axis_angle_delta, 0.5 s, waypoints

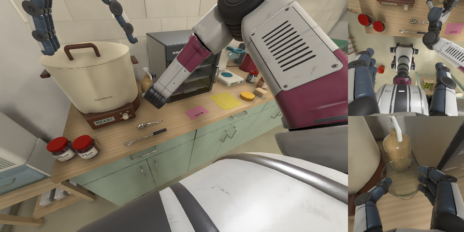R 679 -168 111, 84 -18 -51, -21 -98 1, 57, tips 0 -40 145, 23 33 147, 0 34 147, -23 32 147. L 461 -5 417, 0 0 -100, 0 -100 0, 126, tips 0 76 145, 23 -74 147, 0 -74 147, -23 -74 147. Camera 141 -35 468, 65 -30 -70, -42 -91 0

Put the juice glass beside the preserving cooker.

right position: 2.1 -0.1 -1.4; rotation: 0.15 -0.34 0.93 1.4; gripper: 4.2; thumb: 0.0 2.2 -0.4; index: 0.0 -1.2 -0.2; middle: 0.0 -1.3 -0.2; ring: 0.0 -1.2 -0.2
left position: 0.0 0.0 0.0
